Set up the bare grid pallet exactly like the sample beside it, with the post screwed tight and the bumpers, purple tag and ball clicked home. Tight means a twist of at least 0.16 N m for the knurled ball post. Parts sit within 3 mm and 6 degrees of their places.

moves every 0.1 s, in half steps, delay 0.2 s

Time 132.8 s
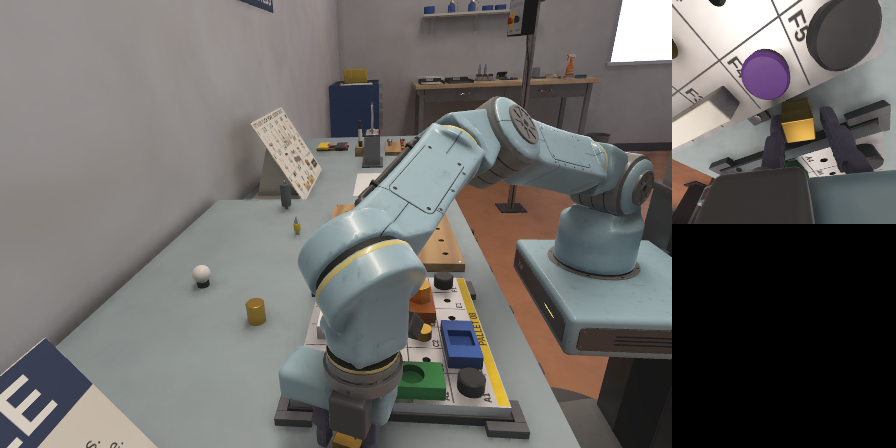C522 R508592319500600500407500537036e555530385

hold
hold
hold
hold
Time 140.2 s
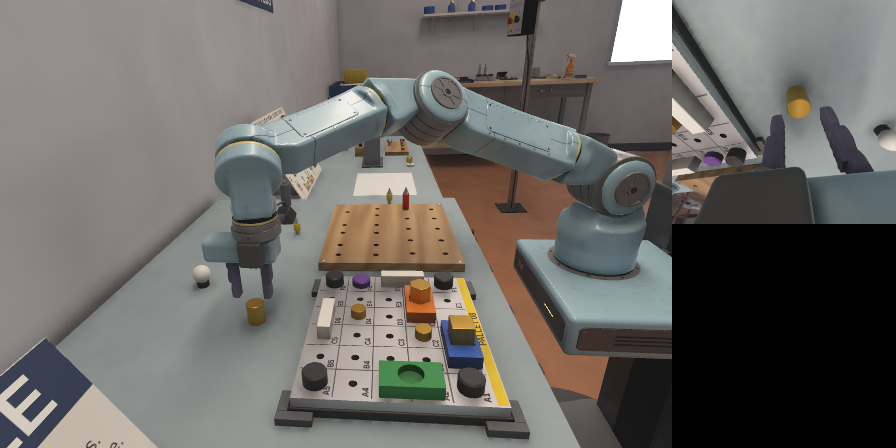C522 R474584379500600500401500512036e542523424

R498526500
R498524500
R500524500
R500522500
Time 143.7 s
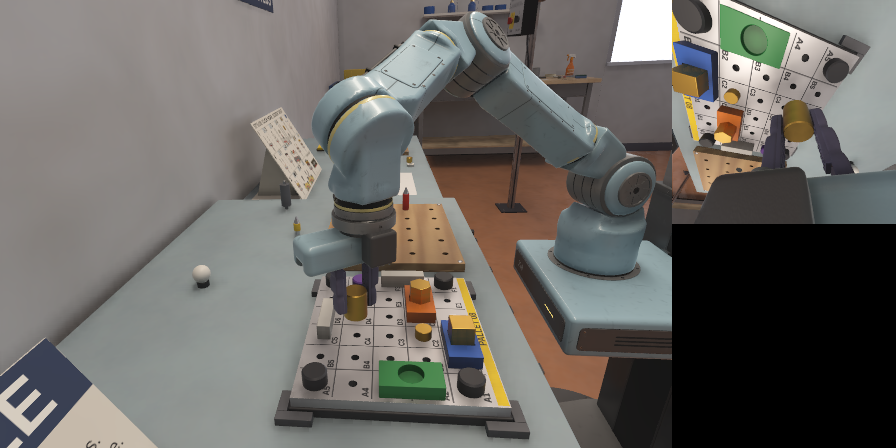C522 R512570349500600500412500452027e555503418

R527532479500488498500
R509522492
R500512500
hold
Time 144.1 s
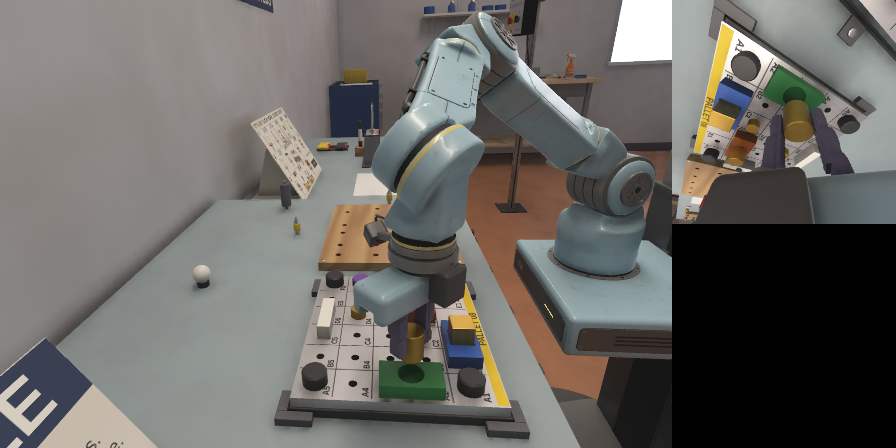C522 R525576340500600500423500436027e556504413

R500498500
hold
hold
hold
R500508500498500502500
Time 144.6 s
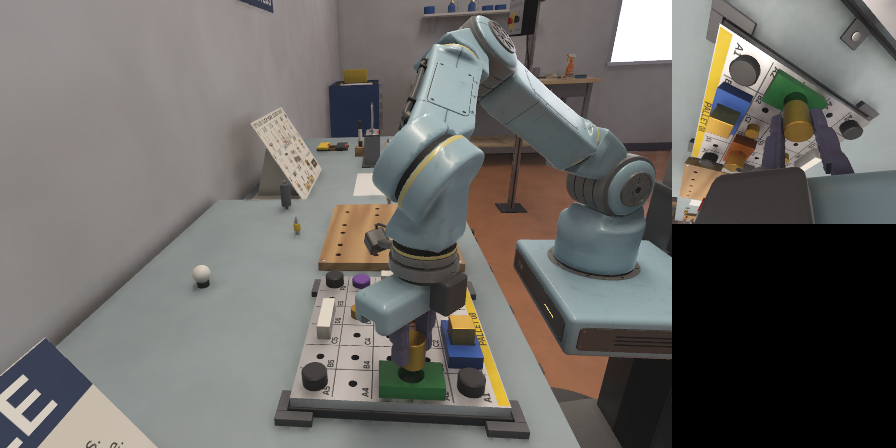C522 R525578340501600500423501437027e555505413

R498514500
R498514502
R498510500
R500508500
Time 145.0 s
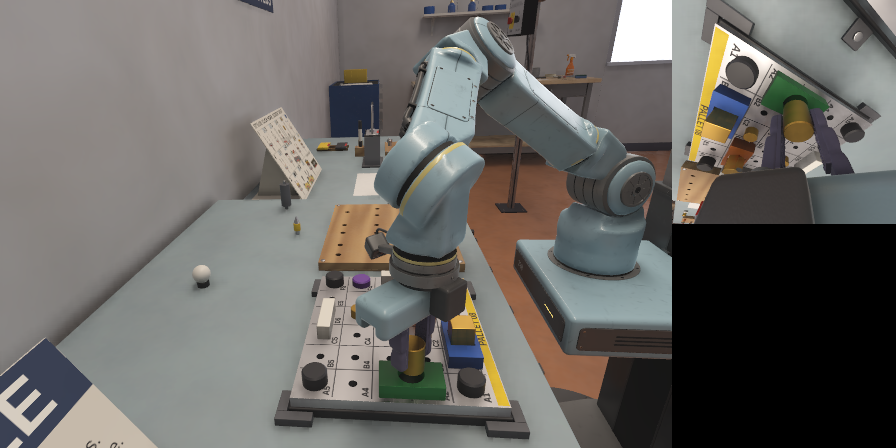C522 R524580340500600500423500437027e555505413

R500508500
R500508500
R500510500
R500510500
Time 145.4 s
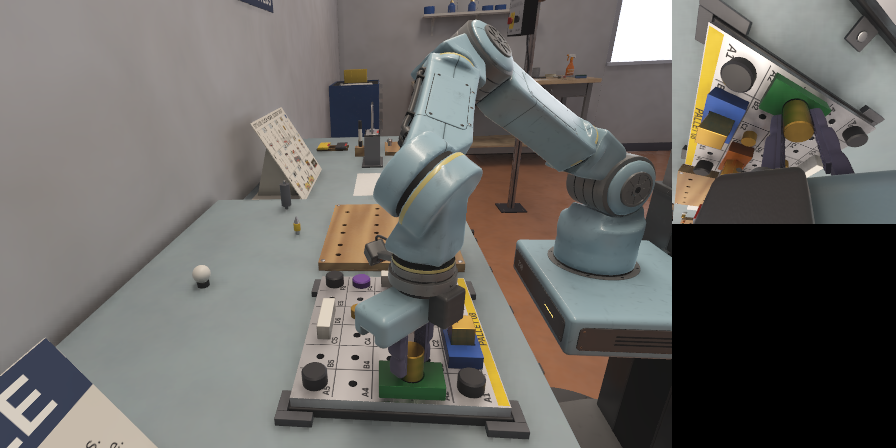C522 R524582340500600500423499437027e554506413

R500508500
hold
R500502500
hold
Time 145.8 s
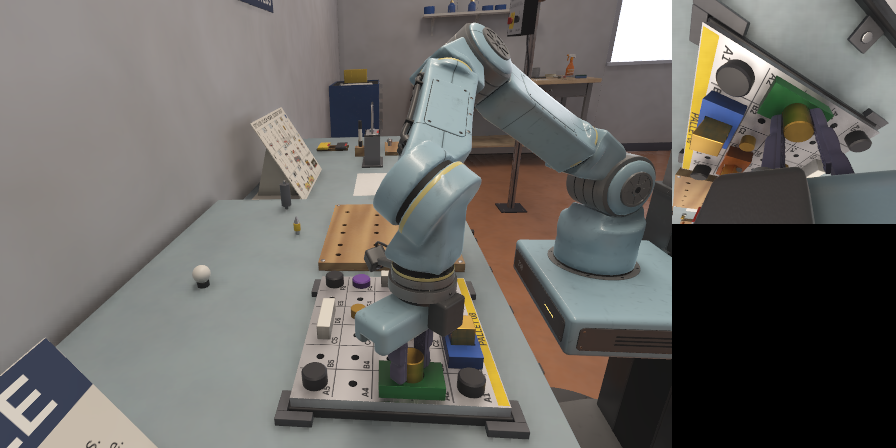C522 R524584340500600500423499437027e554507412

hold
R500502500500500500510
R500502500500500500506
hold
R500500500
hold
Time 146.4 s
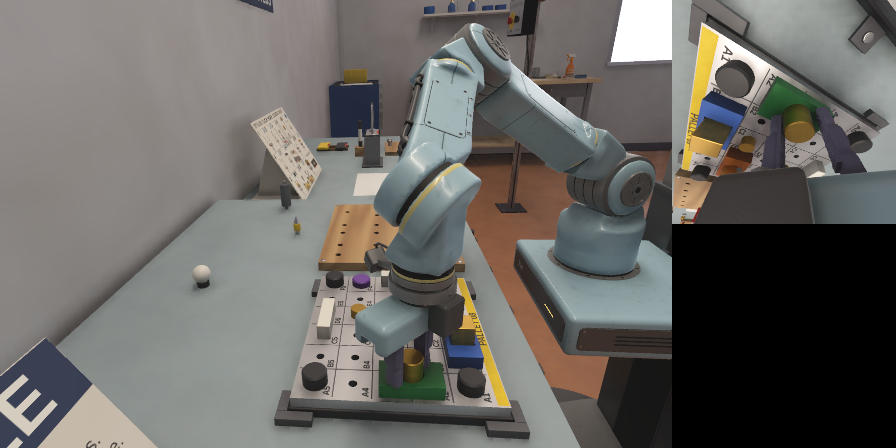C522 R524584340500600500423499437033e554507412

hold
R502498502
R502494502
R502480502
R500466502
R497446509
R492436522500504500500
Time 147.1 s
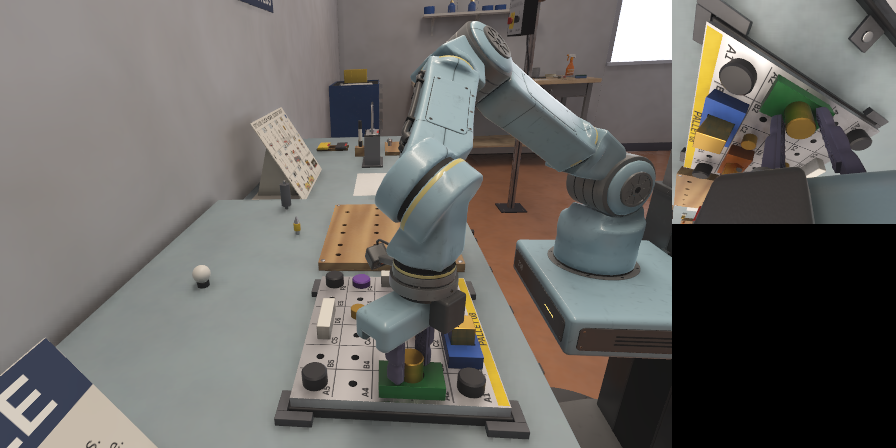C522 R525582340500600500423499437033e554506413

R482450556500512500500e511470547
R469474589500516500491e502474569
R462492606500520500500e504476577
R461498611500522500500e506480576
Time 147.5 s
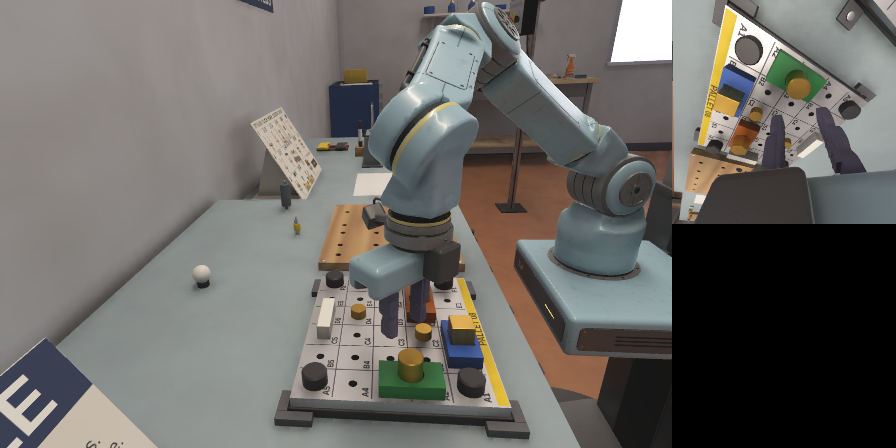C522 R523570346499600500420499440033e557499419

R460500613502522500500e506484576
R458500615500522500500
R462500613500520500500
R462500613500520500500
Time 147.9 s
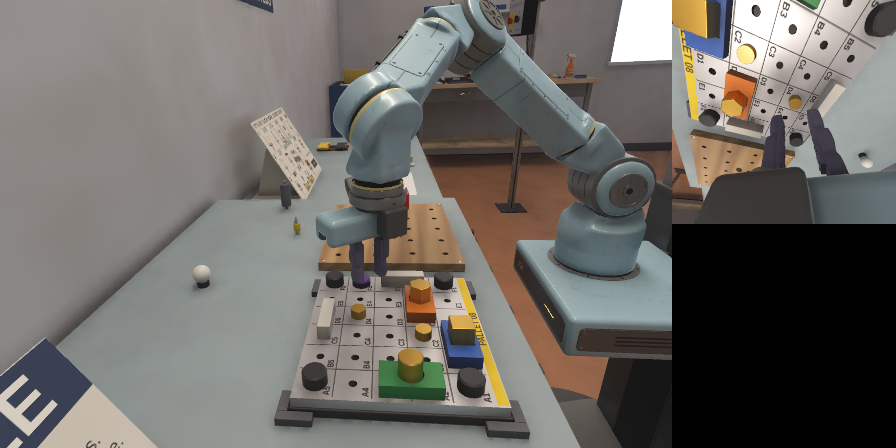C522 R514569371499600500411499453024e559495436

R458500615500522498500
R458500615502522498500
R460500613502522500500
R461500611500522500500e506508556
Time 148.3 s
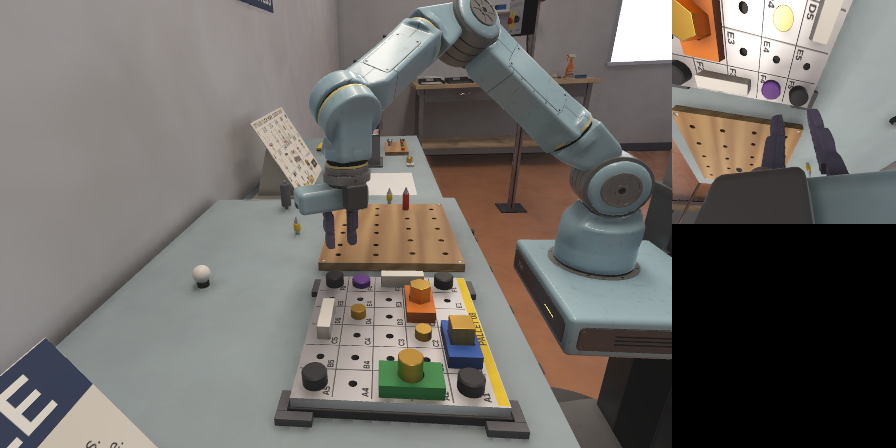C522 R505569396500600499405499468024e561493450

R458500615500522500500e504512556
R458500615500520500500e503514548
R459500611500520500500e500516543
R460502613500522500500e497520539
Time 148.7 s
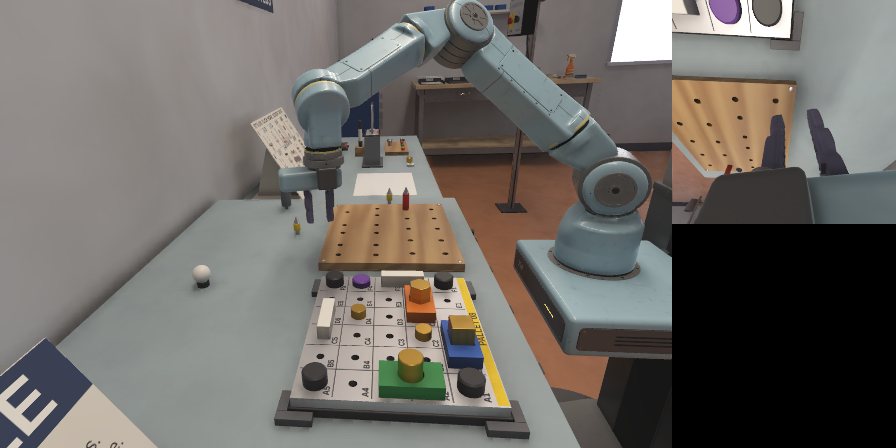C522 R495569421500600500401500485024e563494462

R458510613500522500500e493526540
R461520609500520500500e486534537
R466538594502518500500e482538534
R476550567502514500500
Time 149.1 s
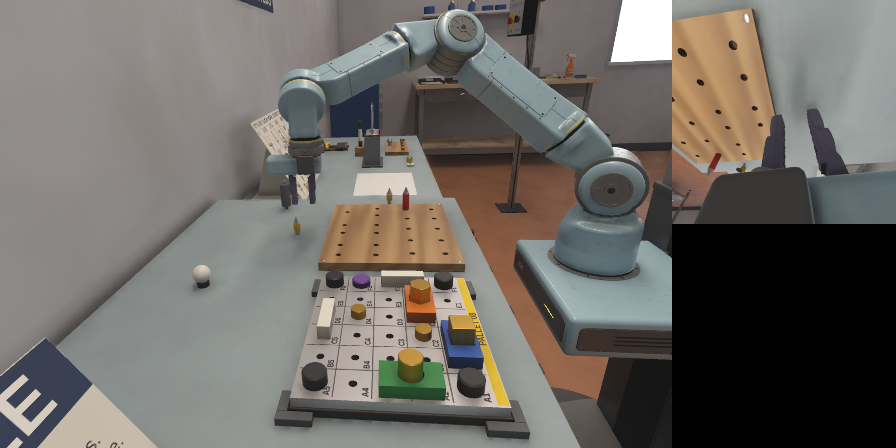C522 R486570446500600499400500501024e562499472

R484544537
R494526511
R500510500500500502500
hold
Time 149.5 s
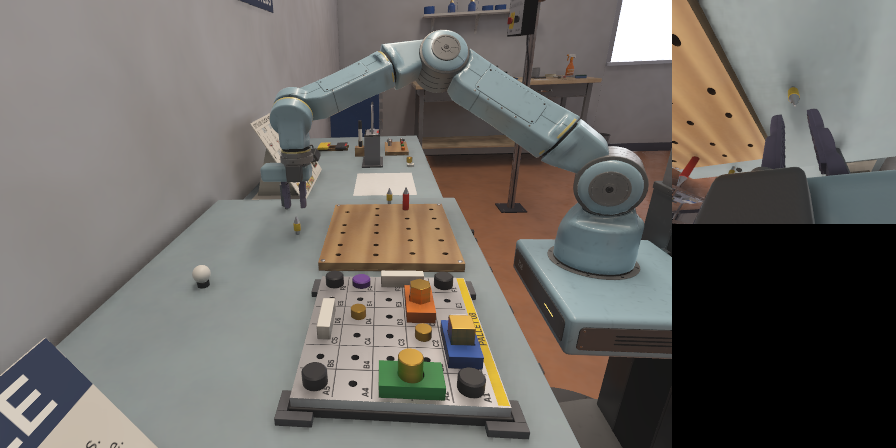C522 R480579462501600500401501511024e558506477

hold
hold
hold
R498510500
R496522499
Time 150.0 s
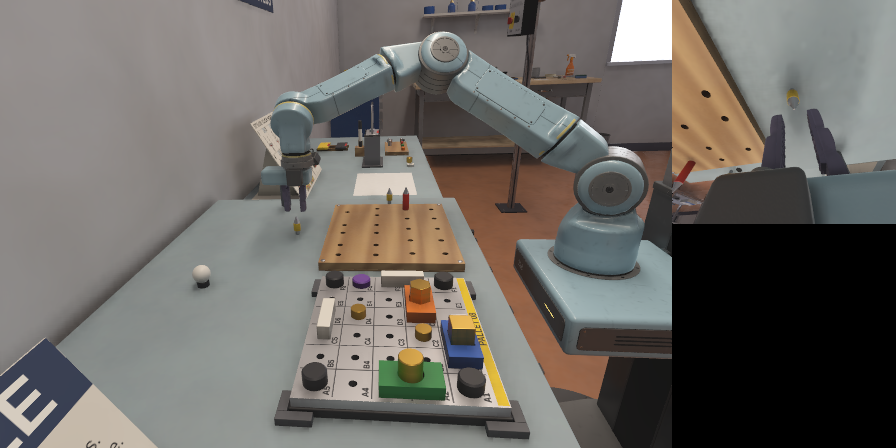C522 R480581462500600500401500511024e558507478

R496526499
R498524498
R500522500
R500524500
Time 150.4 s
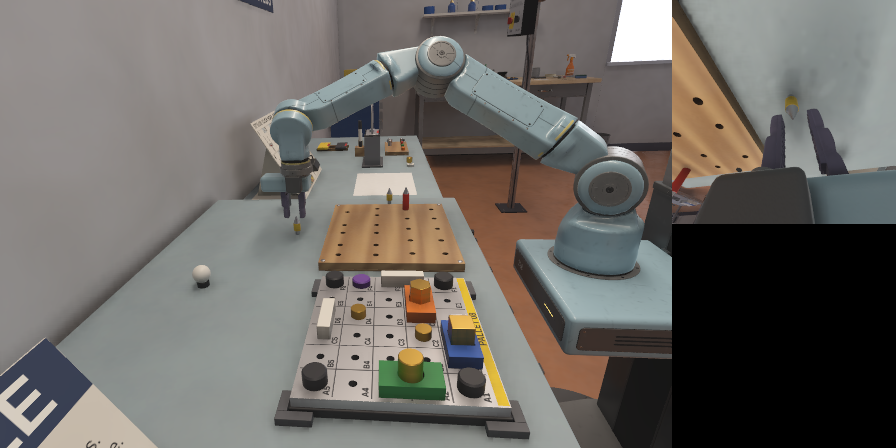C522 R480585462500600500401500512024e557509478

R500524500
R500522500
R498514500
R494510501
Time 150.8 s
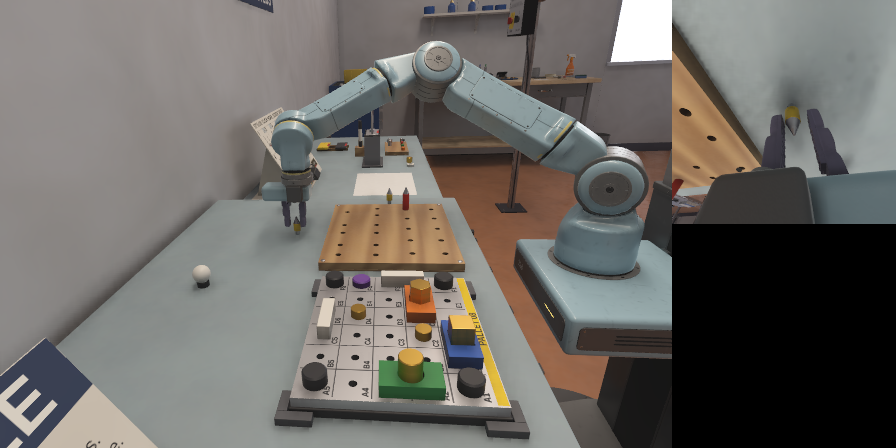C522 R480590462500600500401500512024e555511479

hold
hold
R500498500500500500476
hold
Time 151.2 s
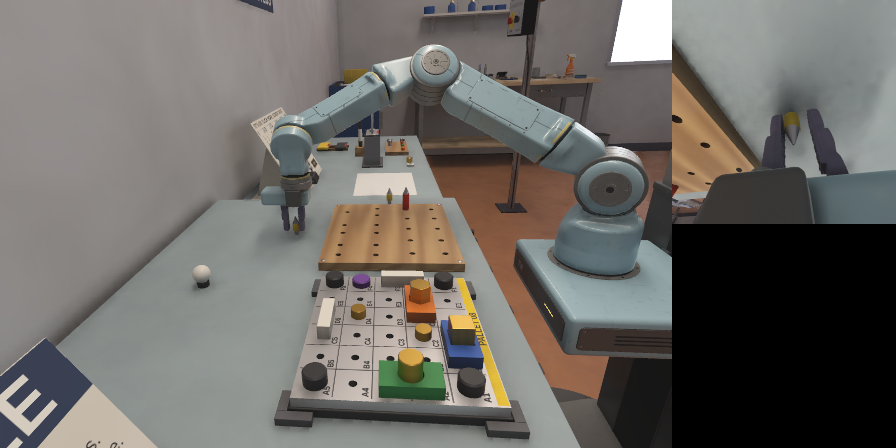C522 R479592462500600500401500511024e554513479

hold
hold
hold
hold
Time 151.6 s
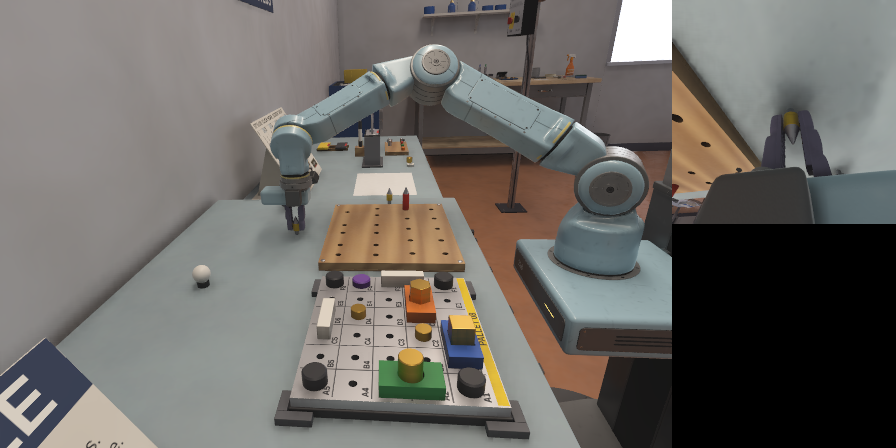C522 R479592462500600500401500511015e554513479

hold
hold
R502482498
R507462493500498500500
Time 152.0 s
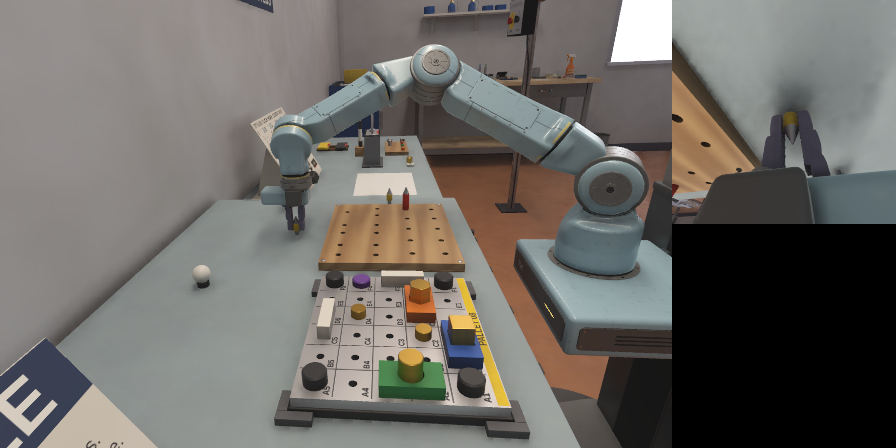C522 R479592462500600500401500511014e554513479

R525440469500488500500
R547430443500478500500
R565436421500470500500e544436484
R575452407500464498500e543442482
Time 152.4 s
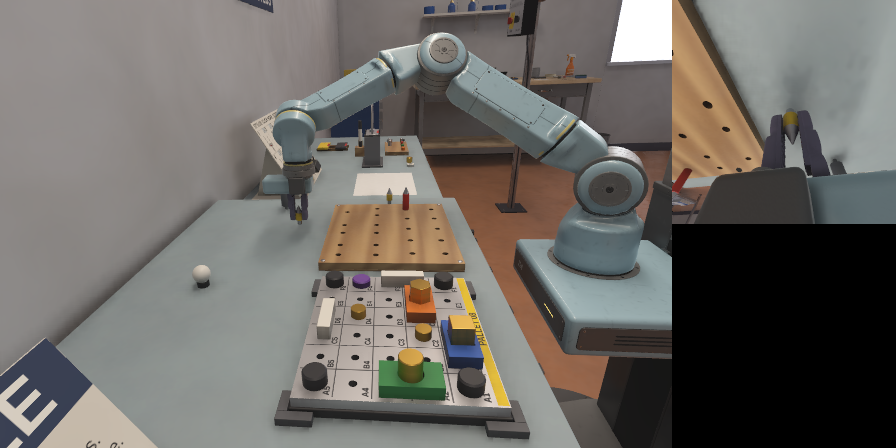C522 R483582457500600500400500505014e557507477

R580476402500462498500e537452477
R581492398500462500500e530460476
R579500400500462500500
R578502403500464498500
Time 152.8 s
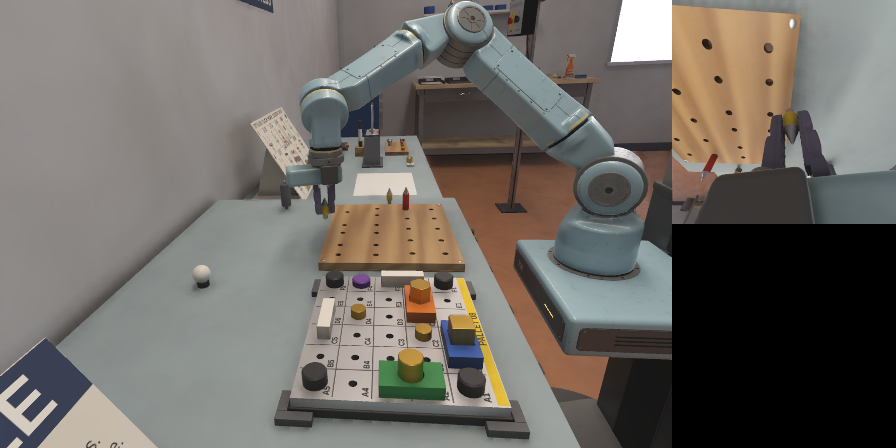C522 R499574437500600500402500478014e567494473

R578502403500464498500
R579500398500462500500
R579500398500462500500
R578502403500464498500e499490464
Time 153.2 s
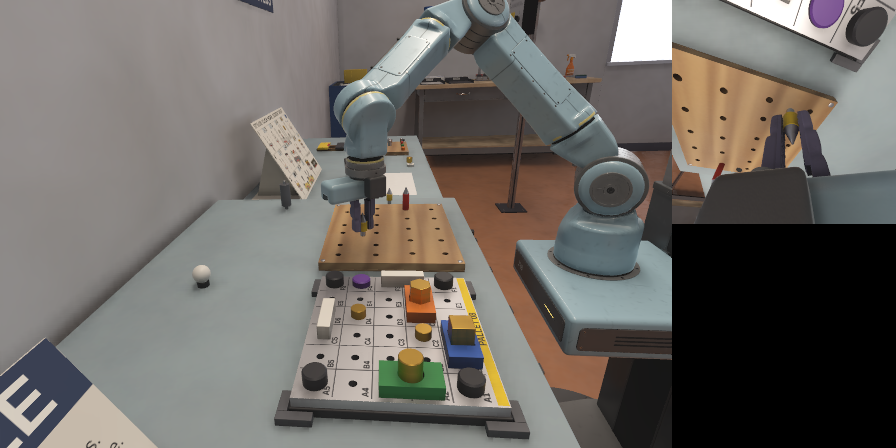C522 R517574415500600500413500451014e571487466

R578502403500464498500e495494460
R574504403500464500500e491496453
R564520415498468500500
R551538434498474500500
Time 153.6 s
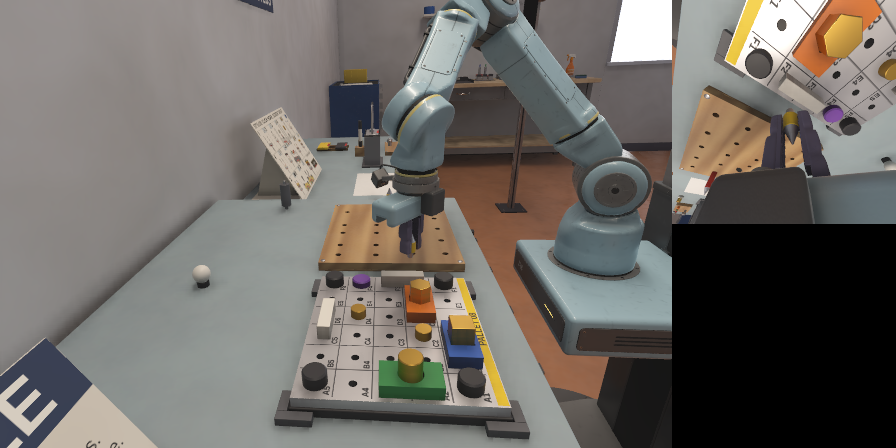C522 R534574393500600501430500429014e572484457

R530536462500486500500
R511526484
R502514498
R500504502500500498500
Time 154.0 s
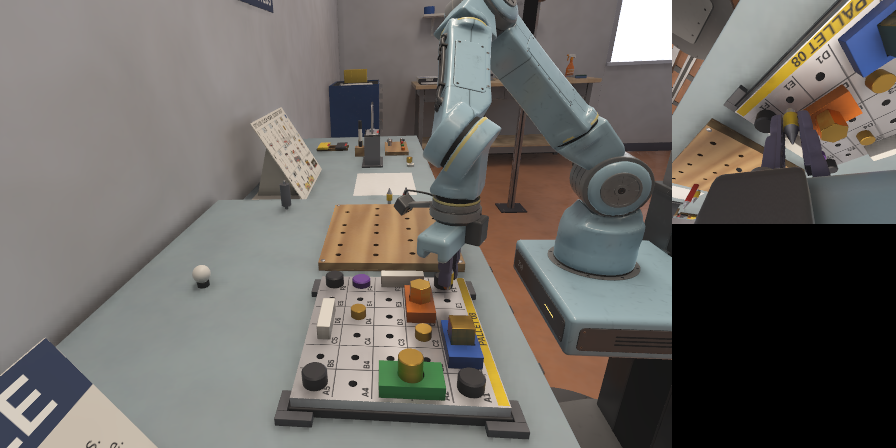C522 R544581381500600500442500419014e568486447

hold
hold
hold
R500506500498500500500
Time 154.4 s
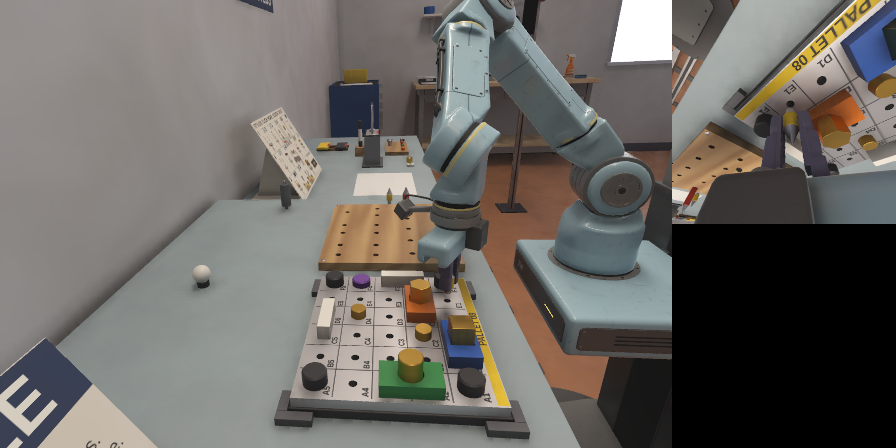C522 R544582381500600500442500419014e566487447

R500514498
R500514500
R500510500
R500508500
R500510500
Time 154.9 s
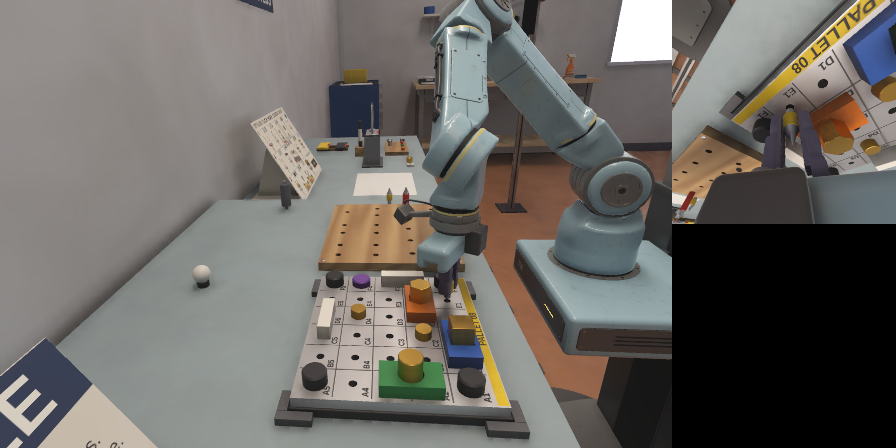C522 R544584381500600499442500419014e565488447

R500510500
R500510500
R500512500
R500510500
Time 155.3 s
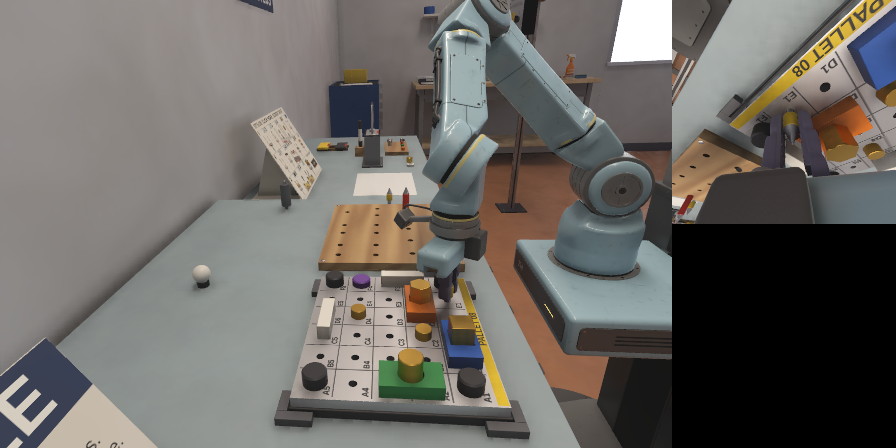C522 R544586381500600499442499419014e564489446

R500504500
R500502500
hold
hold
R500502500500500500510
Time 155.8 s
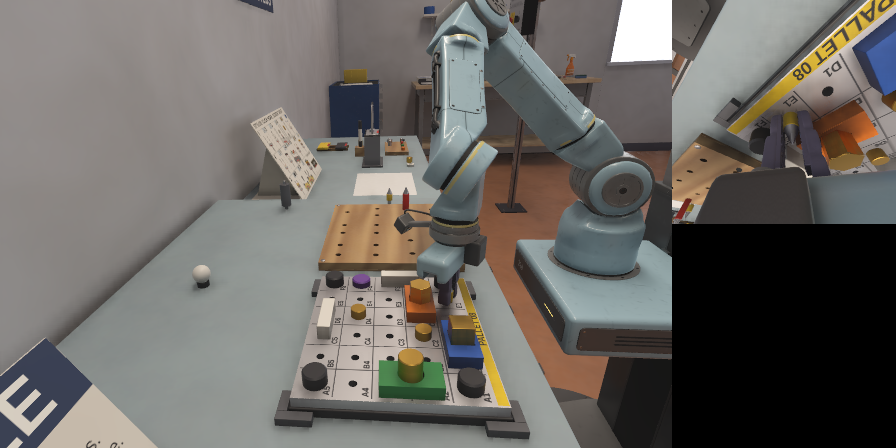C522 R544588381500600499442499419014e563490446

R500502500500500500507
hold
hold
hold
hold
